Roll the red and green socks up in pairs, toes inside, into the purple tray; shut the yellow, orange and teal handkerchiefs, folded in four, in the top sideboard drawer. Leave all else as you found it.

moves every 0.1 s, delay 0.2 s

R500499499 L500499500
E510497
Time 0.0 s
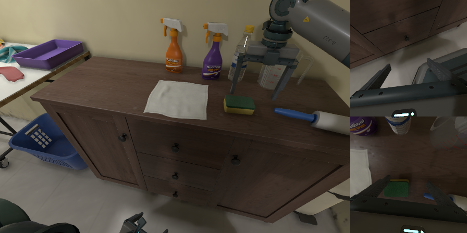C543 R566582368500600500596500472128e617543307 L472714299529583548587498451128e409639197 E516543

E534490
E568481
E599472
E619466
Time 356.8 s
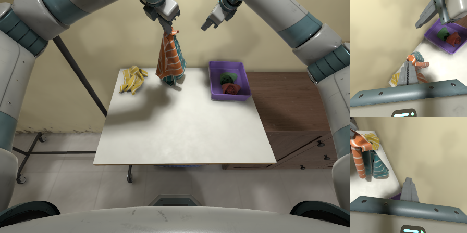C556 R529589431473576559554461575000e603567333 L491579406515582555574528439002e404548341 E500556

hold
hold
hold
hold
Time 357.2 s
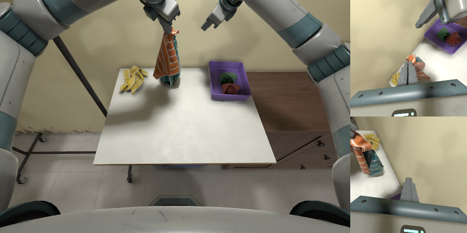C556 R529589431473576559554461575000e603567333 L491579406515582555574528439002e404548341 E500556

hold
hold
hold
hold
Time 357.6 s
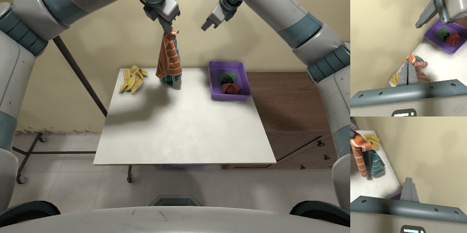C556 R529589431473576559554461575000e603567333 L491579406515582555574528439002e404548341 E500556

hold
hold
hold
hold
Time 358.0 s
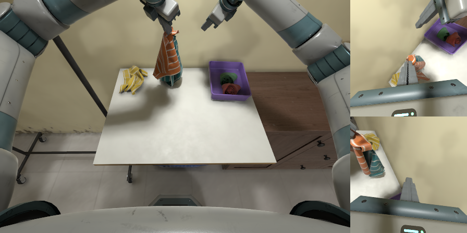C556 R529589431473576559554461575000e603567333 L491579406515582555574528439002e404548341 E500556

hold
hold
hold
hold
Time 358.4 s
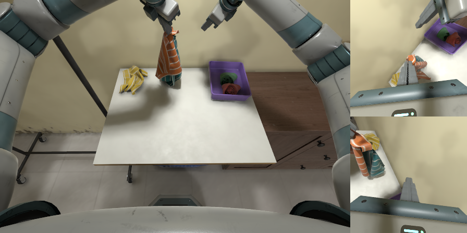C556 R529589431473576559554461575000e603567333 L491579406515582555574528439002e404548341 E500556

hold
hold
hold
hold
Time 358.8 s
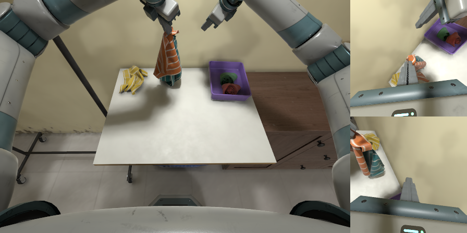C556 R529589431473576559554461575000e603567333 L491579406515582555574528439002e404548341 E500556

hold
hold
hold
hold
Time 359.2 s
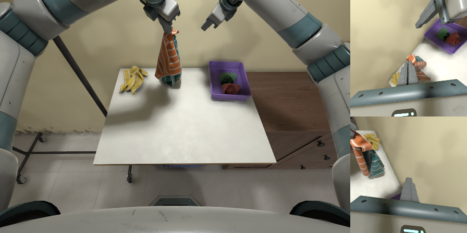C556 R529589431473576559554461575000e603567333 L491579406515582555574528439002e404548341 E500556

hold
hold
hold
hold
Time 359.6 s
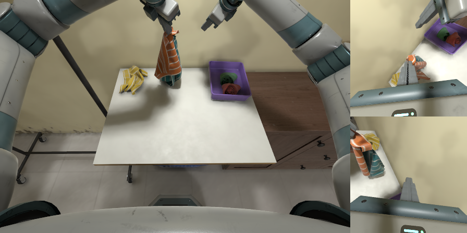C556 R529589431473576559554461575000e603567333 L491579406515582555574528439002e404548341 E500556

hold
hold
hold
R501499493499498501514 L499498495501503501500
R502500487499497502509 L499496492501507503500
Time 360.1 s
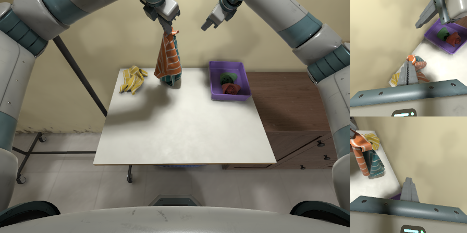C556 R529589431473576559554461575000e603567333 L491579406515582555574528439002e404548341 E500556

R505502478498495504500 L498494487502513505500
R506503472498493506500e523508486 L497492483503517506500
R506504468497491507506 L496492480503520506500
R505504466497491508511 L496492480503520506500
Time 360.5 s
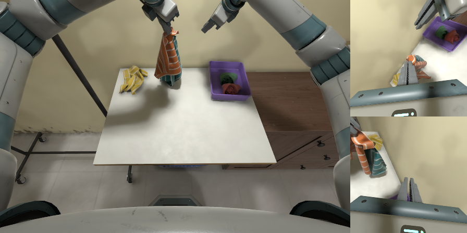C556 R530590426469576557552464577008e609569330 L490578403517582555566531432002e401547339 E500556

R504505465496491508500 L496492480503520507500
R504505466496491507506 L496492480503520507500
R504506466496491507500 L496492480503521507500
R502506465497491508506 L496492480503521507500
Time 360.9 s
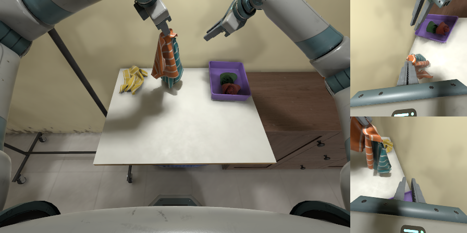C556 R532592415456575550547472584025e618573323 L489576397524581553545539420002e394545337 E500556

R501506465497490508500 L495492480503521507500
R500506465496490508506 L495491480503520507500
R499506465496490508500 L495492480503520507500
R498507464496491508504 L493489480503520507500
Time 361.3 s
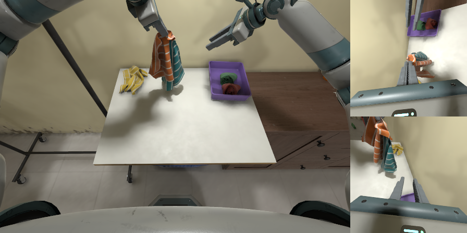C556 R533594403444572542540479589037e626577316 L488573390530582549520545413002e389544335 E500556

R495505463497491508500 L490484479504521506500e487488492
R496495506501502497500 L496498498500499499500 B500500500
R498493519
L496498499501500500500
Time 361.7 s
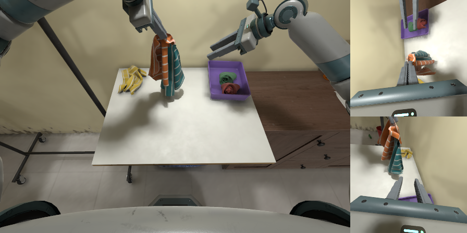C556 R532597391434568532532486594041e629580310 L487574386532583546509546412002e387544333 E500556

L496497499501500500500
hold
L498498498e503506502
Le505510503
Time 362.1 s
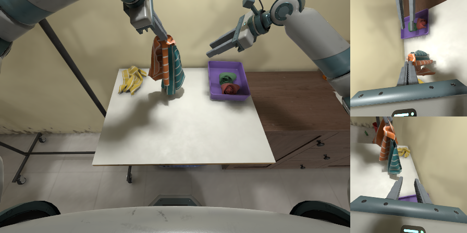C556 R532595397439571537536483592041e626578314 L487575386532583546509546412002e387544334 E500556

Le507514504
hold
hold
hold
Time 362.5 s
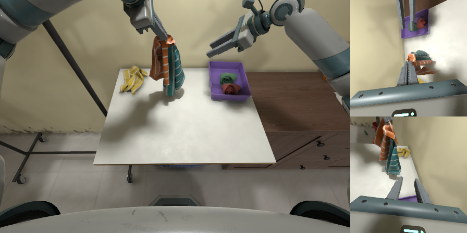C556 R533595398440571537536482592041e628579314 L488574387532582547509546412002e390548335 E500556

hold
hold
hold
L499499499
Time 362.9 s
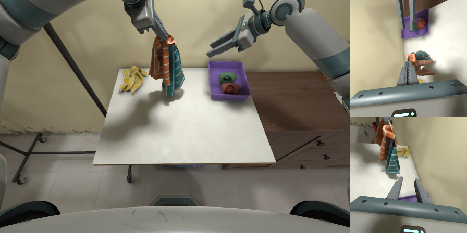C556 R533595398440571537536483592041e627579314 L488574387532583547509546412002e389548335 E500556

hold
hold
hold
hold
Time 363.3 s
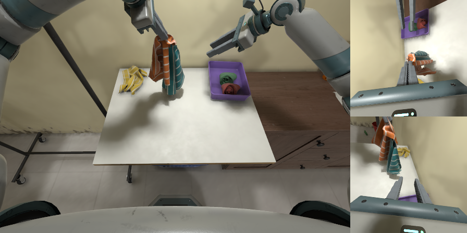C556 R533595398440571537536482592041e627579314 L488574387532583547509546412002e390548335 E500556

hold
hold
hold
hold
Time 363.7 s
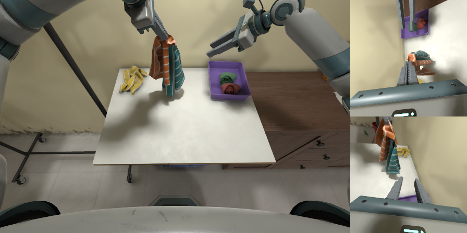C556 R533595398440571537536482592041e627579314 L488574387532583547509546412002e390548335 E500556

hold
hold
hold
hold
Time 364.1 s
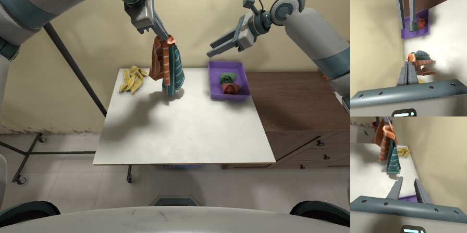C556 R533595398440571537536482592041e627579314 L488574387532583547509546412002e390548335 E500556

hold
hold
hold
hold
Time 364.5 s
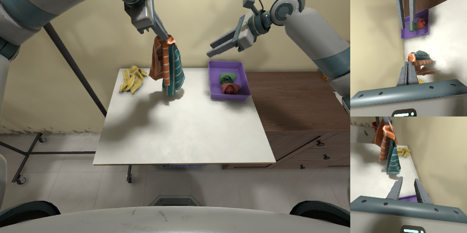C556 R533595398440571537536482592041e627579314 L488574387532583547509546412002e390548335 E500556

hold
hold
hold
hold
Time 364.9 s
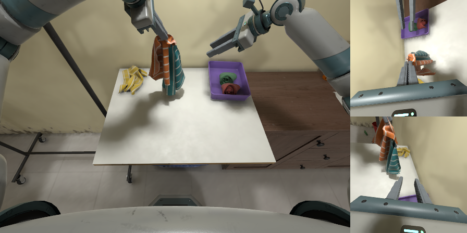C556 R533595398440571537536482592041e627579314 L488574387532583547509546412002e390548335 E500556

hold
hold
hold
hold
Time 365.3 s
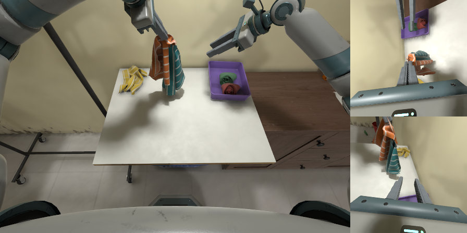C556 R533595398440571537536482592041e627579314 L488574387532583547509546412002e390548335 E500556

hold
Le504506502
Re499500501 Le508519504
Le515532506
Le520541507
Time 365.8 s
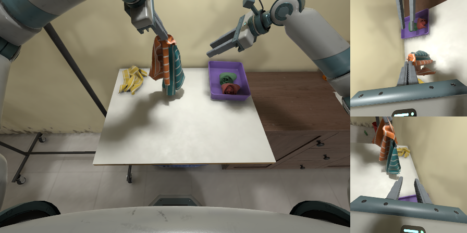C556 R533595398440571537536482592041e627579314 L488574387532583547509546412002e390550336 E500556

Le522544506
Le524543505
Le529540505
Le532539504
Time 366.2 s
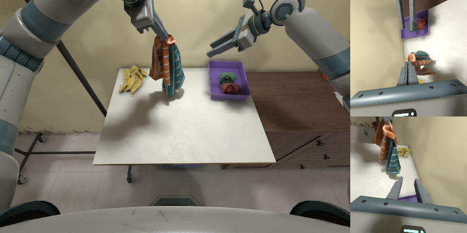C556 R533595398440571537536482592041e627578314 L488574387532583546509546412002e397564337 E500556

Le535539503
Le535537501
Le526526500
hold
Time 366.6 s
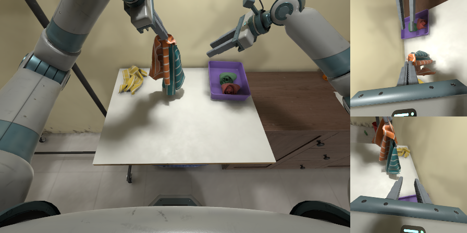C556 R533595398440571537536482592041e627578314 L488574387532583546509546412002e408577338 E500556

hold
hold
hold
hold
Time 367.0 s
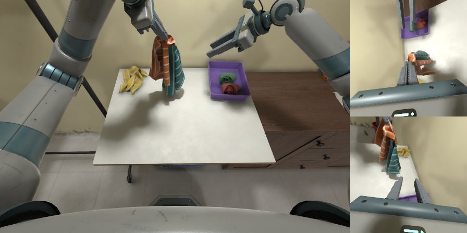C556 R533595398440571537536482592041e627578314 L488575387532583547509546412002e412581338 E500556

hold
E508492
E529469
E559437
E589404
E611382
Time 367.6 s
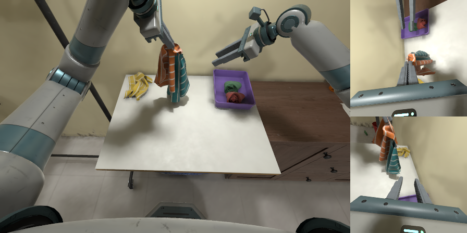C550 R550597392444571543545482588041e635580298 L504576385536583543500546411002e423582345 E506550

E619374
E611382
E588406
E555441
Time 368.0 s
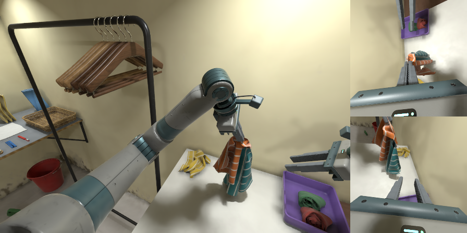C520 R618607344471571564581482556041e649590222 L575586360552583521458546422002e484592363 E534520

hold
hold
hold
hold
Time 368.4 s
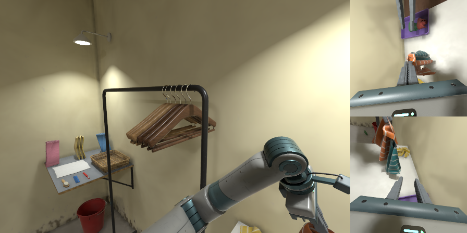C508 R637611319483571569590482540041e645594193 L598590343555583511444546431002e509597362 E545508

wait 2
E499501
E486515
E460543
E428577
E400606
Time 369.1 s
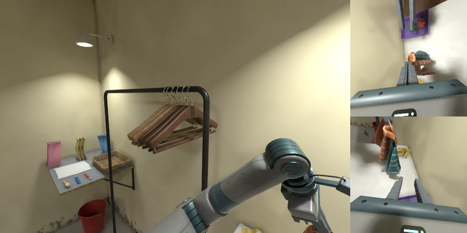C510 R635611323481571568589482542041e646594197 L595590346555583512446546430002e506596363 E543510

E384624
E383625
E397610
E424581
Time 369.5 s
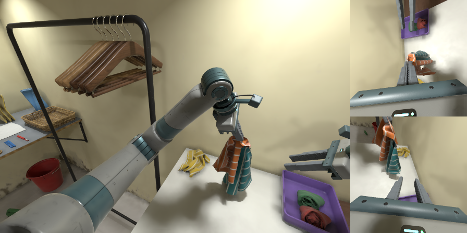C536 R584601373455571555564482575041e646584263 L538581377545583534480546414002e450587356 E519536

hold
hold
hold
hold
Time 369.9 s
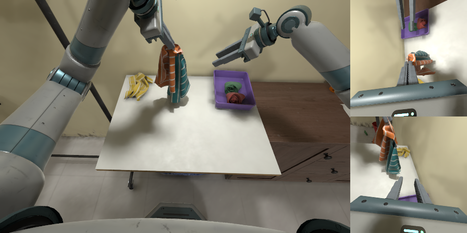C556 R534596398440571537536482592041e628578313 L489575387532583546509546412002e412581339 E500556

hold
hold
hold
R499501494500499501509 L499498496501503501500
R498503489500498503500 L500497492502507502500e489495499
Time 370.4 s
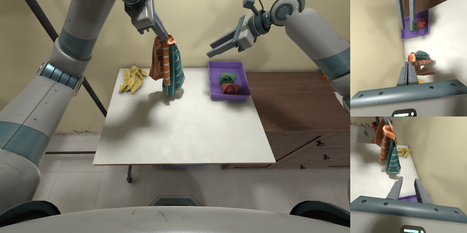C556 R533595398440571537536482592041e627578314 L488575387532583547509546412002e412581338 E500556

R497506481499496505500 L500495488504513503500e480488498
R496509475498494506500 L500494484505517504500e473483497
R496511472498492506500 L500493482505520504500e471481496
R496512471498492507500 L499493481505520504500e471479495
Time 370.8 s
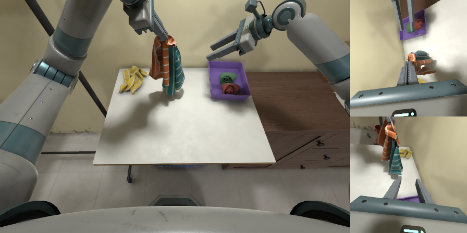C556 R532598392434568533532486594050e630581311 L489573383535582546493551414002e406577338 E500556

R496511471498492507500 L500493481505520504500e471480494
R496511471498493507500 L500494481505520504500e477487494
R496511471498493507500 L500494480505521504500
R496511470498492507500 L500494480505521504500
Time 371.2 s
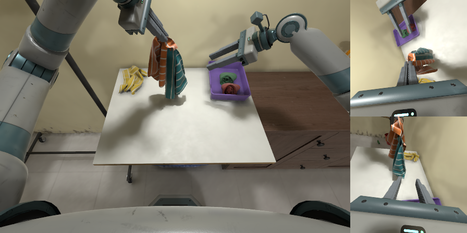C556 R532602383427563526525490596050e633586304 L489572378541581542473555421002e397570336 E500556

R497511471497492507500 L500494481505521505500
R497511471497492507500 L500494481506520505500
R497511471498492507500 L500494481506520505500
R497511470498493507500 L500494480505520504500
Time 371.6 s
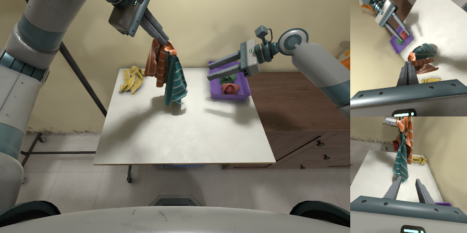C556 R531606373420557517517494598050e636590298 L489570371546581536451557434002e393568335 E500556

R497511470498493507500 L499494480505520504500
R497510472497493507500 L499494481505520504500
R497509476498493506500 L499495484505517504500
R497507481498495505500 L499496487504513503500
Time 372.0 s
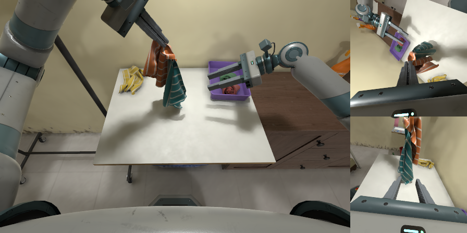C556 R530610364414551509509498600050e638595292 L489568365550581530434558452002e391567335 E500556

R498503488499497503500 L499497492502508502500
hold
hold
hold
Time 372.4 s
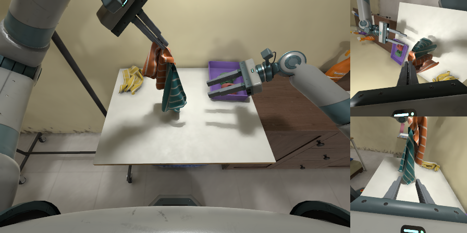C556 R529612359412547504504499600050e638598289 L489567362551582527427557462002e391566335 E500556

hold
hold
hold
R499500499 L499499498
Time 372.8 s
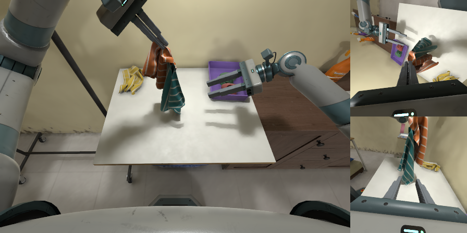C556 R529612359412547504504500600050e638598289 L489567362551582527427557462002e391566335 E500556

R498500499
hold
hold
hold
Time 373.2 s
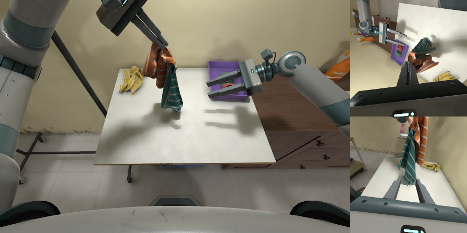C556 R529612359412547504504500600050e638598289 L489567362551582527427557462002e391566335 E500556

hold
hold
hold
hold
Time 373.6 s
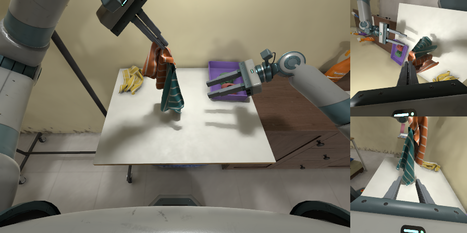C556 R529612359412547504504500600050e638598289 L489567362551582527427557462002e391566335 E500556

hold
hold
R499499499500499500503
R495500497500496501500
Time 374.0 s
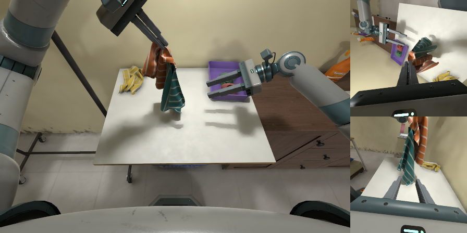C556 R529612359412547504504500600050e638598289 L489567362551582527427557462002e391566335 E500556

R490500495500492502490
R483502492500487503500
R477503490499483503496
R472505487499480504500
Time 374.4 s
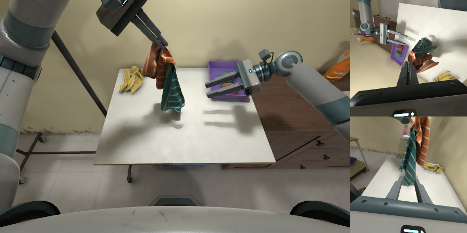C556 R526613358411545496496500600043e635600292 L489567362551582527427557462002e391566335 E500556

R470505485499479504496
R470507483499478505500
R469508483499480504497
R468511483499486503500
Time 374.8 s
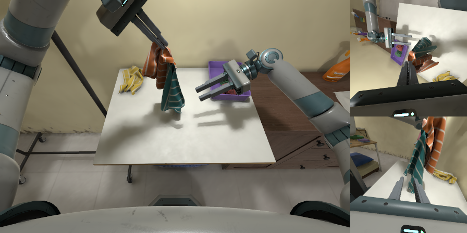C556 R517615353412540474471500596034e623605302 L489567362551582527427557462002e391566334 E500556

R466512483500493501500e477511512
R471512485e485509505
R477509488e490507503
R487505493
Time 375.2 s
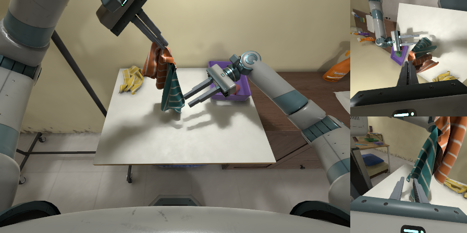C556 R506619348415537462459500591031e615609307 L489567362551582527427557462002e391566334 E500556

R494502496500500500503
hold
R500500499500500500496
R500499499
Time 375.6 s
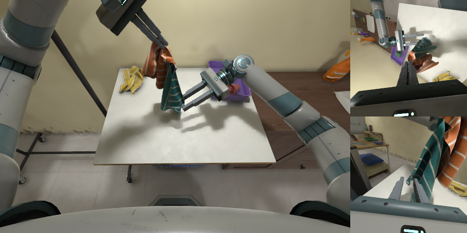C556 R502621346415538462459500591034e613610307 L489567362551582527427557462002e391566334 E500556

hold
hold
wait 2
R500499499500500500470
hold
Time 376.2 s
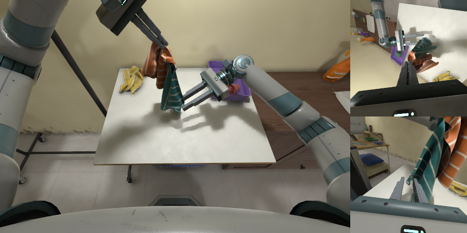C556 R502621346415538462459500591030e613610307 L489567362551582527427557462002e391566335 E500556

hold
hold
hold
hold
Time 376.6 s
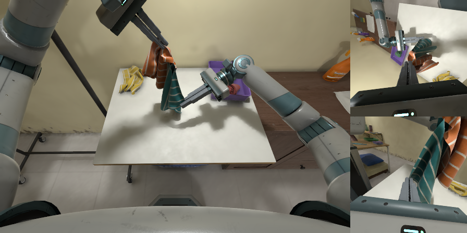C556 R502620346415537462459500591002e613610307 L489567362551582527427557462002e391566335 E500556

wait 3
R498499499 L498499498
R496499498 L496499498 B500498500
R494499498 L493499498 B501496499
R492499498 L492499498 B501493499
R489500498 L490499498500499500500 B501491498
